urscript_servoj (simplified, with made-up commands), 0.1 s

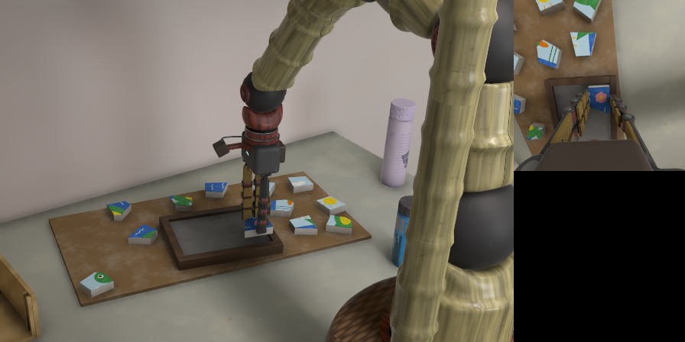R joints 15 9 59 73 0 38 98, 571 -141 78, 1 0 -100, -92 40 -1, 43. Torso joints 360. Camera -343 728 851, 64 -61 -47, -67 -74 4
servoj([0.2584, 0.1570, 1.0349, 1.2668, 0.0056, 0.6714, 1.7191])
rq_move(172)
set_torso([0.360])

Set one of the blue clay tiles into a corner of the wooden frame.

servoj([0.2573, 0.1580, 1.0369, 1.2675, 0.0061, 0.6664, 1.7200])
rq_move(183)
